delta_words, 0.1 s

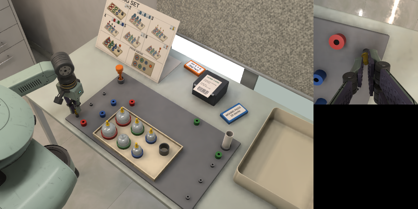R -329 983 790, 0 100 0, -90 0 43, 7. Base. Camera 1044, 0 77 64, 100 0 0

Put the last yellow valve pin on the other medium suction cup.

R right 13 up 44 near 9 tipaway 0 close 7 B500500500
